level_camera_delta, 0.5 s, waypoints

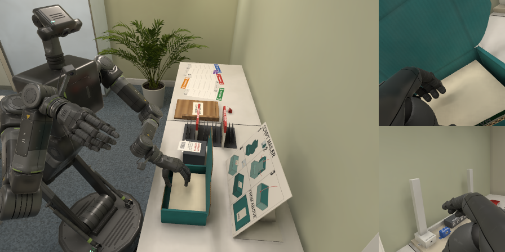R -186 388 508, 82 57 2, 32 -43 -84, 96, tips 15 -12 123, 21 106 124, 4 106 125, -13 107 122, -28 104 102. L -16 788 693, 25 96 -15, -96 26 5, 54, tips 15 -12 124, 21 -81 125, 4 -81 125, -12 -81 122, -28 -84 109. Base. Camera 877, 2 58 82, 100 -4 0

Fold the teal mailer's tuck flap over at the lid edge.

L509424542475488499486t499493500i500509500m500508500r500509500l500510500 B500500500
